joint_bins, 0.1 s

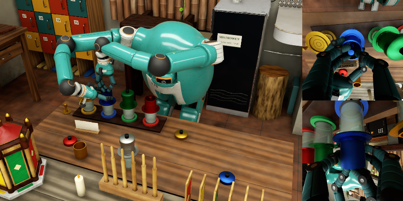R joints 104 70 -87 92 145 -101 152, 366 -201 887, -79 29 -54, -34 -94 0, 47, tips 0 -33 145, 12 33 146, -12 31 146. L joints 126 8 -68 80 -85 95 -168, 363 -197 925, 0 -1 -100, -4 100 -1, 6, tips 0 12 145, 12 -12 146, -12 -11 146. Torso joints 385. Base. Camera 1443 648 1723, -74 -41 -54, -47 88 -2

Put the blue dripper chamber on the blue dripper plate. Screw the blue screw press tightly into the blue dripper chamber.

128 128 128 128 128 128 128 66 128 128 128 128 128 128 128 128 128 128 128 128 128 128 128 143 21 128 129 128 128 127 128 128 127 128 128 128 128 128
